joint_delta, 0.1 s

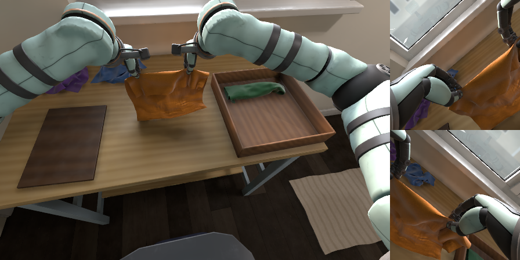R joints 84 50 -54 102 80 -94 98, 616 -90 162, 4 16 -99, 100 -1 4, 1, tips 13 35 103, 18 47 104, 4 49 104. L joints 82 42 -49 99 77 -101 100, 615 58 160, 4 -15 -99, -100 1 -5, 0, tips 13 -37 102, 18 -48 104, 4 -46 103. Torso joints 155. Base. Camera 200 -16 492, 53 -14 -84, -18 -98 5

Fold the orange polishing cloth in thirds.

R540521508532548454532499t500500500i500500500m500501499 L536521510537550452540500t500495498i500505498m500500500 B500500500
